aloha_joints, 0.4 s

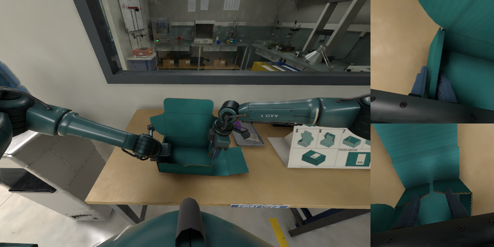R joints 95 34 -110 100 -86 68 -25, 457 -114 83, 0 9 -100, -100 2 0, 49. L joints 97 34 -127 116 -139 53 -77, 474 116 42, 52 -12 -85, -7 -99 10, 20. Torso joints 446. Base. Head 2 40. Camera 113 4 524, 77 2 -64, 3 -100 0
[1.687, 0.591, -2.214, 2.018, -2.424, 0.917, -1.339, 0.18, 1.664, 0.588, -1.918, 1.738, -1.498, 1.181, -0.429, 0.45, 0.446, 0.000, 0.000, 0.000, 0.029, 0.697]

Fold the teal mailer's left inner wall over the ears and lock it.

[1.694, 0.493, -2.207, 1.988, -2.350, 1.060, -1.312, 0.00, 1.657, 0.583, -1.924, 1.729, -1.500, 1.179, -0.433, 0.45, 0.446, 0.000, 0.000, 0.000, 0.029, 0.696]
